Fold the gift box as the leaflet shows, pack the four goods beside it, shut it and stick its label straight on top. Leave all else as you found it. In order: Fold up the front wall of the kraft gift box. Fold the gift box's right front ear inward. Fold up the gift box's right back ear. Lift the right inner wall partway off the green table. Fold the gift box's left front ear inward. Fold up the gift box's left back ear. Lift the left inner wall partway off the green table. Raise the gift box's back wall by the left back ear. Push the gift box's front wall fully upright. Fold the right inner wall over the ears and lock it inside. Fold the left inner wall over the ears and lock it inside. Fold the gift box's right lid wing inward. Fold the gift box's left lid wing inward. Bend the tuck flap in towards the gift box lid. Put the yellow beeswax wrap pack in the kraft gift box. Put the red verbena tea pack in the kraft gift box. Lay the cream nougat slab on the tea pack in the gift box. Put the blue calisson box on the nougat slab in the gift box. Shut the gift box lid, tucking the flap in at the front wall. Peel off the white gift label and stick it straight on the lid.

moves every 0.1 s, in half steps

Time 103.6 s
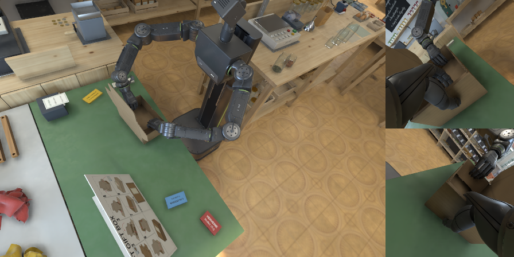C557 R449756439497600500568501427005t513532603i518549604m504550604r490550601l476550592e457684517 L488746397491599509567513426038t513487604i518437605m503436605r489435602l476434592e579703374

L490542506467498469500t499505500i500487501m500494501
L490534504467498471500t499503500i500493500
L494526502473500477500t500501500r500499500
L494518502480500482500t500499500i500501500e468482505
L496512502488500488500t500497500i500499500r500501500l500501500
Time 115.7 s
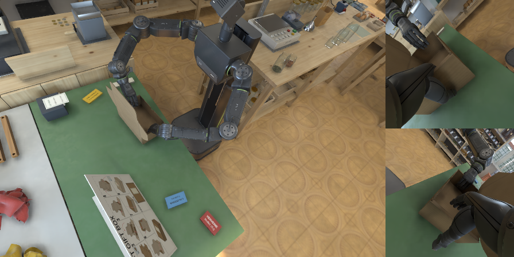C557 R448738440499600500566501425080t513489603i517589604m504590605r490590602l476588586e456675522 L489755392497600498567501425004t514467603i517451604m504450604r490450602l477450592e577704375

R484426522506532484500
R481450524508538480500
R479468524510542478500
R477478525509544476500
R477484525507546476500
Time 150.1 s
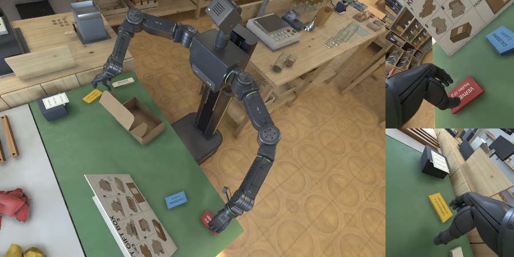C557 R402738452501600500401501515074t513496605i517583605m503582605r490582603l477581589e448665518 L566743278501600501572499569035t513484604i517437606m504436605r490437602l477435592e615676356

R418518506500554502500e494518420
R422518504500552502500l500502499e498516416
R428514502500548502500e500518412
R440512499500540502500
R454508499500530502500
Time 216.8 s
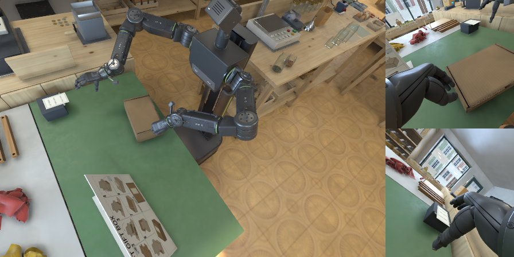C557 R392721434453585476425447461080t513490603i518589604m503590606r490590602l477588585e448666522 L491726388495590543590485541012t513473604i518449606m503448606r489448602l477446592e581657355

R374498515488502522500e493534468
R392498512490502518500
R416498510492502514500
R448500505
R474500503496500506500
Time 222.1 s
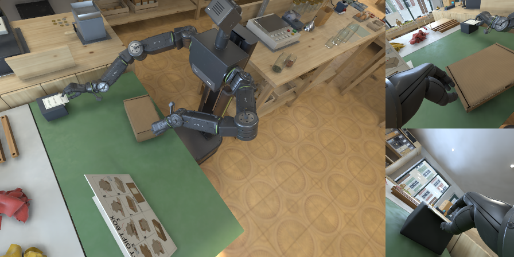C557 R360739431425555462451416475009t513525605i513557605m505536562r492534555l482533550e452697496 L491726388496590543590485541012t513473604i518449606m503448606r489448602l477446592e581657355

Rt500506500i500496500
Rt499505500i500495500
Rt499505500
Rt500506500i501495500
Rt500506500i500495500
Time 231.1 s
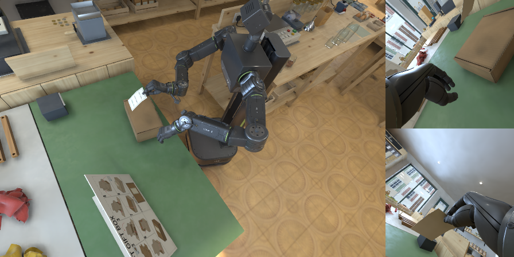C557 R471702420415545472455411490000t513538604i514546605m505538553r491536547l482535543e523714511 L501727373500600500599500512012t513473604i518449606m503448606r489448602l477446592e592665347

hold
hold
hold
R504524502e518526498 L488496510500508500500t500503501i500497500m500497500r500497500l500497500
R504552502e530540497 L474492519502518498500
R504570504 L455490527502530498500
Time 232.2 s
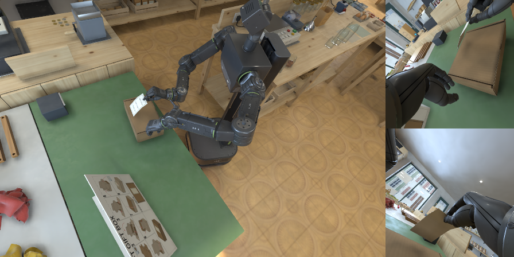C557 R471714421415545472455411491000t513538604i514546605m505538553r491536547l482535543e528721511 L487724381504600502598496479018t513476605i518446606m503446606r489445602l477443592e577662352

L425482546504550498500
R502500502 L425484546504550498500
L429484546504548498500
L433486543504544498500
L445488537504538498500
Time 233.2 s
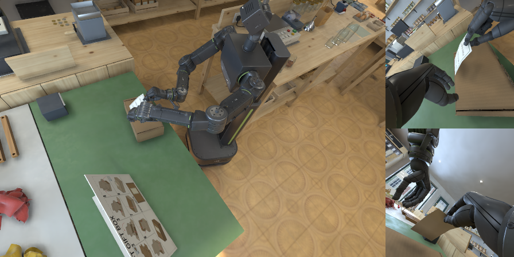C557 R471714420415545472455411491000t513538604i514546605m505538553r491536547l482535543e528721511 L467720392508600502578495438018t513476605i518446606m503446606r489445602l477443592e553667367

hold
hold
R498508502502498496500
R496520500506498494500
R500530502506498494500
R508534504
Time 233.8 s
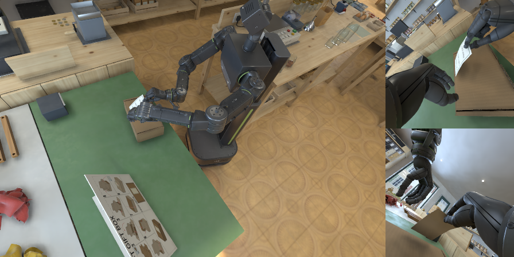C557 R471717420417548473453412489000t513538604i514546605m505538553r491536547l482535543e529722511 L467720392509600502578495437018t513476605i518446606m503446606r489445602l477443592e553667367

R514534508504500496500
R520530512502500496500
R522530512502500494500
R522530512502500494500e506510510
R520530512502500494500
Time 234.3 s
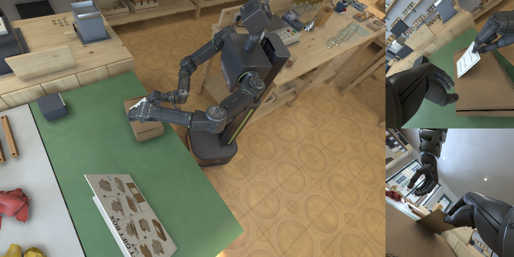C557 R474724422418551473450414487000t513538604i514546605m505538553r491536547l482535543e531725513 L467720392509600502578495437018t513476605i518446606m503446606r489445602l477443592e553667367

R518530512
R518532510504500496500
R516532510504500494500
R514532510
R512532508502500494500
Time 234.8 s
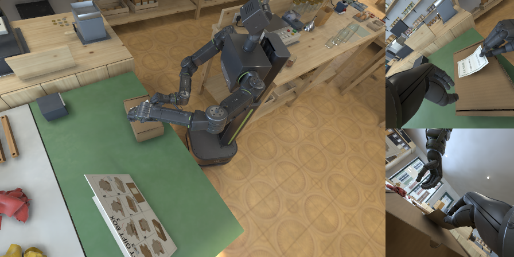C557 R477730423420555475447416485000t513538604i514546605m505538553r491536547l482535543e532727514 L467720392509600502578495437018t513476605i518446606m503446606r489445602l477443592e553667367

R510524506
hold
hold
hold
hold
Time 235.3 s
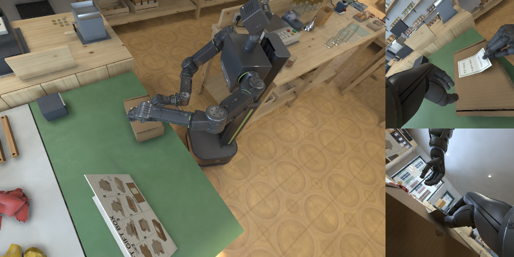C557 R478733424421556475446417485000t513538604i514546605m505538553r491536547l482535543e534728515 L467720392509600502578495437018t513476605i518446606m503446606r489445602l477443592e553667367

hold
hold
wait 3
L493506528e484496516
L483516554
Rt503509496i502488495 L472524583
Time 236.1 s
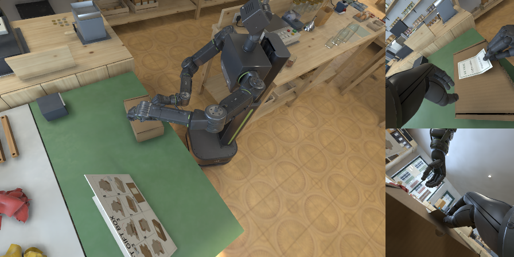C557 R478733424421556475446417485000t513538604i514546605m505538553r491536547l482535543e534728515 L466721395509600502578495437018t513476605i518446606m503446606r489445602l477443592e552667368

L466532597
L466538601
L470544593
L479550568
L489554542e479526532
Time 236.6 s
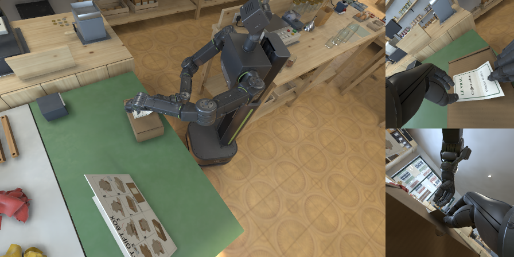C557 R478733424421556475446417485000t513537604i514546605m505538553r491536547l482535543e534728515 L460728411509600502578494437018t513476605i518446606m503446606r489445602l477443592e543671378

L496548518
L500536508
L502520502
hold
L504506502m500499500
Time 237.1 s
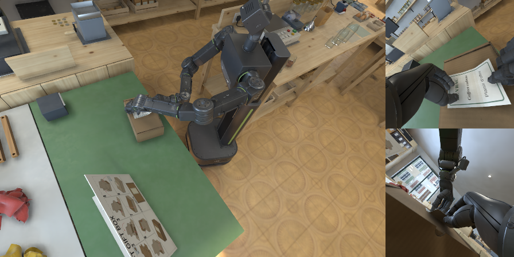C557 R478733424421556475446417485000t513537604i514546605m505538553r491536547l482535543e534728515 L458735414508600502578495437017t513476605i518446606m503447605r489445602l477443592e542673380

hold
Lm500498501
hold
Rt502507498i502491497
Rt501502499i501497499 Lm500497502
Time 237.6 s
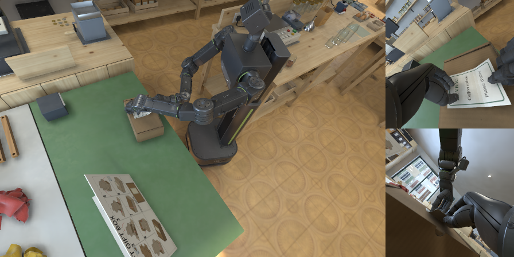C557 R478733424421556475446417485000t513537604i514546605m505538553r491536547l482535543e534728515 L458735414508600502578495437017t513476605i518446605m503447604r489445602l477443592e542673380

Rt500499500i500501500 Li500499500
Rt500499500 Lm500496502
Rt500498500i499502500
Rt500497500i499503500
Rt500492500i499506500m500500501r500499501l500500501 Lm500496502
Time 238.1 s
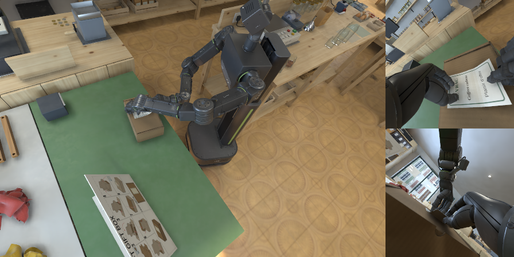C557 R478733424421556475446417485000t513535604i514547605m505538553r491536547l482535543e534728515 L458735414508600502578495437017t513476605i518445605m503447604r489445602l477443592e542673380

Rt500487500i499508500m500500502l500499503
Rt500486500i500506500m500499506r500498505 Lm500495503
Rt500489499i500503500m500497505r500499503l501498505
Rt500492499m500499506r500499503 Lm500494503
Rm500501503r500499504l500500502
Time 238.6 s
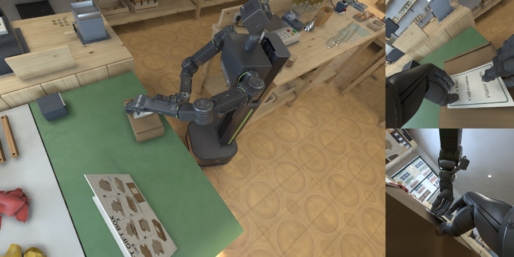C557 R478733424421556475446417485011t513522603i513555605m505536559r491534551l482533548e534728515 L458735414508600502578495437017t513476605i518445605m504447605r489445602l477443592e542673380

R506500502t499495500m500501503l500500502 Lm500493503
R516500506t499497501r500500503
R530498511t499498501e524524509
R544496515m500500501r500500501e540536513 Lm500493503
R549494523t498499501e548542517 L506506502
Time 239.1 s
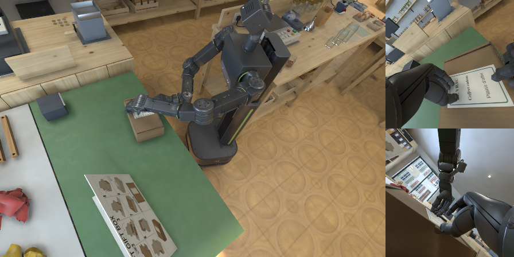C557 R481733424421556475446417485012t514521604i513555605m506536561r491534555l482533550e536730516 L458735414508600502578495437017t513476605i518445605m504447605r489445602l477443592e542673380

R541486539t498499501 L520506510
R531474561t498499501 L536506517m499492503
R512464584t500502500e516516574 L553506527m499492503
R492458600t501503500e516512586 L561506531
R482454606 L563506531500500498500
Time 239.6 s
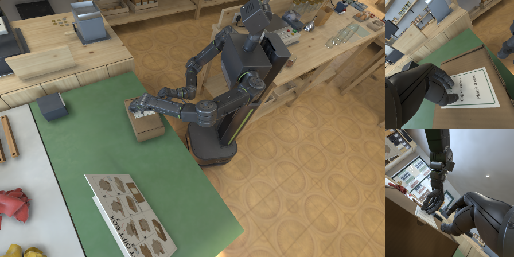C557 R487728436421556475446417485012t512521604i513555605m506537562r492533555l482533550e542735526 L464735417507600502578495438019t513476605i518445605m503443605r489445602l477443592e545671376

R480454602t500502500 L563506531m501496503
R482460588t500501500 L565506531m501497502
R486468570 L565506529m501499502e518474482
R491480546 L564506523
L560506513m501500501
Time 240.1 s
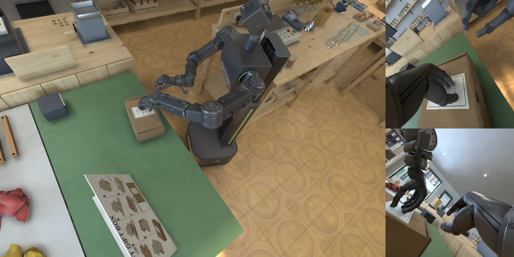C557 R483721453421556475446417485010t513523605i513555605m506537562r492533555l482533550e542734541 L475735423507600502578496438020t513476605i518445605m503442607r489445602l477443592e549665371

L542506493m501501501
R500498502 L517506476
L489506466m500502500
L467506465m500503500
L453506465m499502500
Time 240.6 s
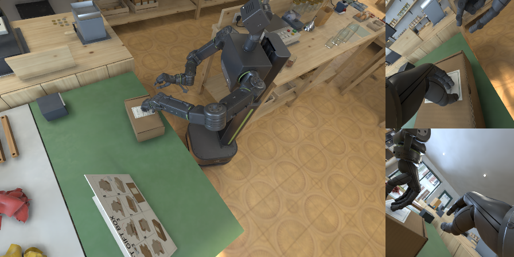C557 R483721454421556475446417485010t513523605i513555605m506537562r492533555l482533550e542734542 L478735420508600502578495437019t513476605i518445605m504444606r489445602l477443592e552666368

L447504467m499500500
L445504471
L445502471m499496501
L445496471m499495502e471522537
L449488469m499494502e473514533
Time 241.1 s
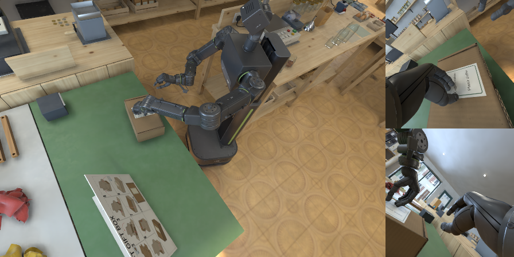C557 R483721454421556475446417485010t513523605i513555605m506537562r492533555l482533550e542734542 L467736414509600502578495437016t513476605i518446605m503448604r489445602l477443592e547671373

L467462467m500494502e488494516
L493438460m500495501e504476494
L525422441m501500500
L550422419m500502499
L566428399
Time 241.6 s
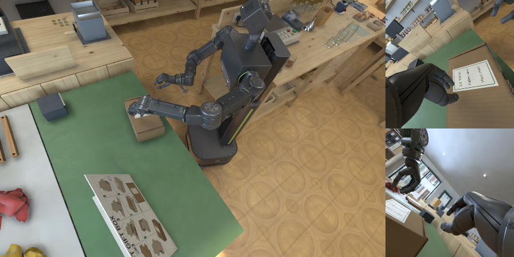C557 R483721454421556475446417485010t513523605i513555605m506537562r492533555l482533550e542733542 L466725404508600502578495438019t513476605i518445605m503443606r489445602l477443592e550667370

L574434388m500502499
L574436386e581478438
L574440390e577482446
L564446407e567486459
L552456425e551488471
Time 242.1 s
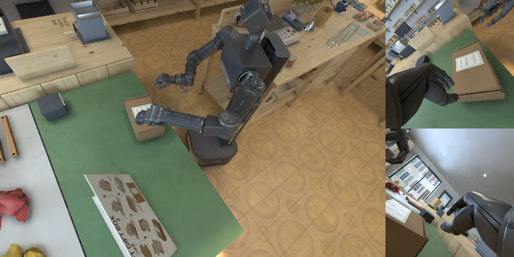C557 R483721454421556475446417485010t513523605i513555605m506537562r492533555l482533550e542733542 L479714383508600502578495438018t513476605i518445605m503445605r489445602l477443592e566663358

L535472453e530494483
L519486476
hold
hold
hold
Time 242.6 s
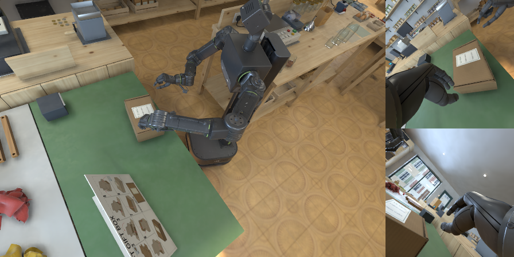C557 R483721454421556475446417485010t513523605i513555605m506537562r492533555l482533550e542733542 L483710376508600502578495438018t513476605i518445605m503445605r489445602l477443592e570662355

hold
hold
hold
hold
hold
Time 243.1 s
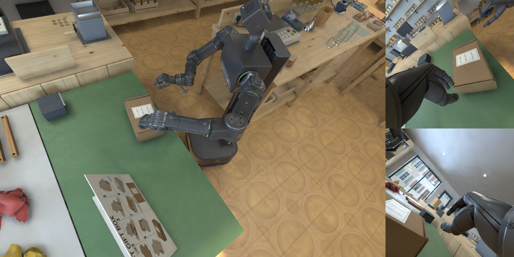C557 R483721454421556475446417485010t513523605i513555605m506537562r492533555l482533550e542734542 L483710376508600502578495438018t513476605i518445605m503445605r489445602l477443592e570662355

hold
hold
hold
hold
hold
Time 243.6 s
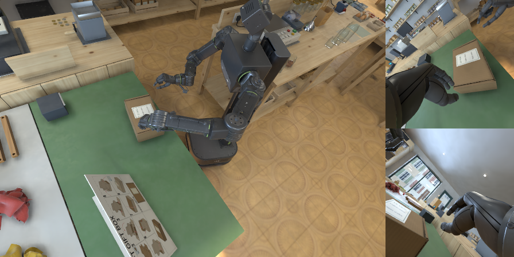C557 R483721454421556475446417485010t513523605i513555605m506537562r492533555l482533550e542734542 L483710376508600502578495438018t513476605i518445605m503445605r489445602l477443592e570662355

done
